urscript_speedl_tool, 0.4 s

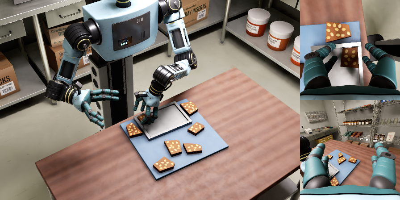R -148 968 977, 94 7 -34, -35 10 -93, 112, tips 19 -66 131, 19 66 131, -19 66 131, -19 -66 131. L -25 1176 1144, -39 91 -12, -39 -4 92, 67, tips 19 42 131, 19 -41 131, -19 -41 131, -19 41 131. Base. Camera 1236, 0 69 73, 100 -1 0

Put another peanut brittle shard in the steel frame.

speedl(in_tool([0.000, 0.000, 0.000, 0.00, 0.00, 0.00]), a=5) # right
rq_move(0) # right
set_thumb([0.000, 0.000, 0.000]) # right
set_index([0.000, 0.000, 0.000]) # right
set_middle([0.000, 0.000, 0.000]) # right
set_ring([0.000, 0.000, 0.000]) # right
speedl(in_tool([-0.029, -0.048, -0.073, 0.26, 0.03, -0.59]), a=5) # left
rq_move(89) # left
set_thumb([0.000, 0.000, 0.000]) # left
set_index([0.000, 0.000, 0.000]) # left
set_middle([0.000, -0.004, 0.000]) # left
set_ring([0.000, 0.000, 0.000]) # left
set_base([0.000, 0.000, 0.000])
